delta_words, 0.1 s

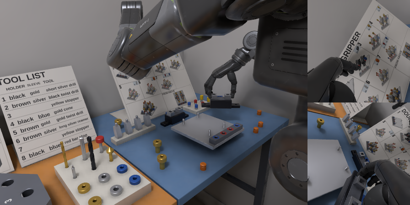R 252 294 827, 1 100 0, -98 1 18, 68, tips 15 8 125, 21 90 126, 4 90 125, -12 84 122, -28 85 109. L -62 174 924, 0 100 0, 4 0 -100, 96, tips 15 12 123, 21 -106 124, 4 -106 125, -13 -107 122, -28 -104 102. Base. Camera 425, -2 36 93, 100 4 0

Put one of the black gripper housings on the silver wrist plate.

R left 28 up 13 near 30 cw 20 close 14t503545489i499472497m500484498r500500500l500501500 L right 0t500500500i500500500m500500500r500500500l500500500
